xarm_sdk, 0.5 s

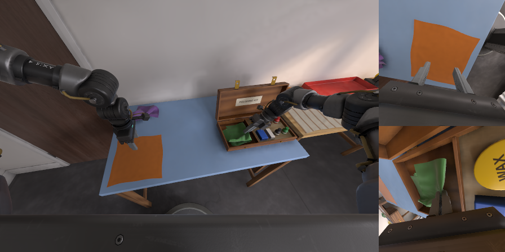R 566 -339 40, -9 51 -85, 15 -84 -52, 3. L 428 247 152, 0 0 -100, -98 -18 -1, 56. Base. Head 0 52. Camera 126 0 649, 62 0 -78, 0 -100 0
right.set_servo_cartesian([566.5, -338.9, 40.0, -148.7, -0.1, 10.0])
right.set_gripper_position(23)
left.set_servo_cartesian([428.5, 247.3, 152.1, -179.7, 0.1, -79.9])
left.set_gripper_position(436)
base.move(0.0, 0.0, 0.0)
head.move(-0.1, 51.6)

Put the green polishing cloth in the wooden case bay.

right.set_servo_cartesian([566.7, -340.6, 39.2, -148.4, -0.1, 10.0])
right.set_gripper_position(116)
left.set_servo_cartesian([428.4, 247.5, 152.0, -179.7, 0.1, -79.9])
head.move(0.0, 51.6)
